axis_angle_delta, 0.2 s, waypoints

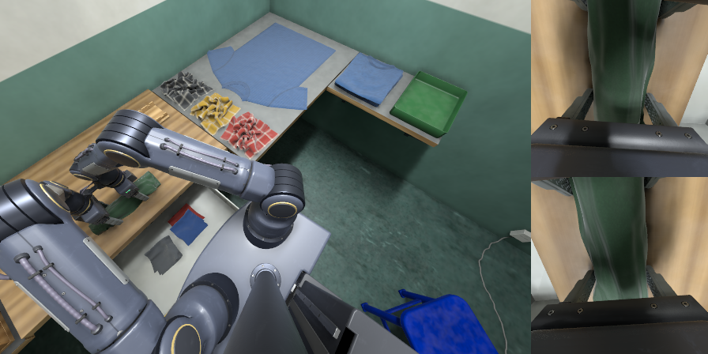R 572 46 834, 0 0 -100, 100 -9 0, 80. L 579 166 833, -1 0 -100, -100 9 1, 83. Base. Head -55 66. Camera 8 -48 1533, 23 -33 -91, -82 -57 0

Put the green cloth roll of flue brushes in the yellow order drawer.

right position: 0.0 -0.1 0.0; gripper: 7.8
left position: 0.0 0.0 0.0; rotation: 0.22 -0.96 -0.17 0.1; gripper: 8.0
head: 0.2 0.0
